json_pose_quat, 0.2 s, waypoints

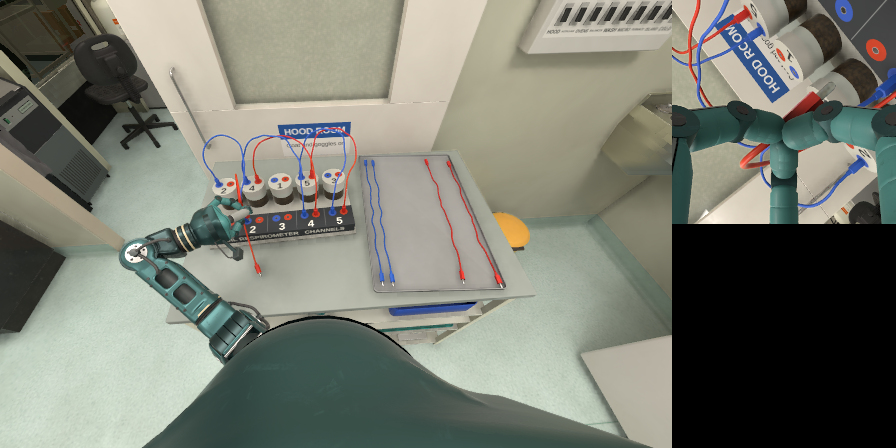R 558 173 1046, 76 -48 -44, 25 84 -48, 2, tips 0 -8 138, 7 4 132, -9 5 138. Base. Head -8 54. Camera 102 -10 1570, 58 -8 -81, -14 -99 0
{"arm": {"position": [0.558, 0.173, 1.046], "rotation": [0.447, 0.000, 0.850, -0.280], "gripper": 0.002, "thumb": [0.000, -0.008, 0.138], "index": [0.007, 0.004, 0.132], "middle": [-0.009, 0.005, 0.138]}, "base": [0.000, 0.000, 0.000], "head": [-0.144, 0.950]}

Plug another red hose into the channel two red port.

{"arm": {"position": [0.618, 0.168, 0.986], "rotation": [0.447, 0.056, 0.862, -0.232], "gripper": 0.000, "thumb": [0.000, 0.001, 0.131], "index": [0.004, 0.002, 0.130], "middle": [0.003, -0.001, 0.128]}, "base": [0.000, 0.000, 0.001], "head": [-0.139, 0.950]}
